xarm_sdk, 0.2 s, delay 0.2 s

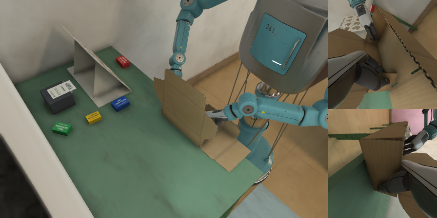R 530 -160 31, 72 5 -69, -8 100 -2, 6, tips 14 47 124, 21 68 125, 5 69 125. L 484 67 40, 42 18 -89, -42 91 -1, 0, tips 16 -38 124, 21 -50 125, 4 -51 125. Base. Camera 961 472 849, -37 -56 -74, -85 53 2
right.set_servo_cartesian([529.8, -160.0, 31.2, -178.4, 46.2, -174.1])
right.set_gripper_position(56)
right.move_thumb(13.7, 47.3, 124.1)
right.move_index(21.2, 68.4, 124.6)
right.move_middle(4.6, 68.8, 125.3)
left.set_servo_cartesian([483.6, 67.3, 40.4, -179.1, 27.1, -154.8])
left.set_gripper_position(0)
left.move_thumb(15.9, -38.3, 123.8)
left.move_index(21.5, -49.9, 124.8)
left.move_middle(4.5, -51.4, 124.7)
base.move(0.0, 0.0, 0.0)

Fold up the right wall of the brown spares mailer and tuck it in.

right.set_servo_cartesian([527.4, -154.7, 31.9, -177.2, 47.7, -171.1])
right.set_gripper_position(118)
right.move_thumb(13.6, 43.4, 123.5)
right.move_index(21.5, 72.3, 124.6)
right.move_middle(4.6, 73.0, 125.1)
left.set_servo_cartesian([483.6, 67.0, 39.4, -179.2, 26.9, -155.0])
left.move_thumb(20.2, -64.3, 112.0)
left.move_index(18.1, -26.5, 111.0)
left.move_middle(4.0, -48.4, 122.9)
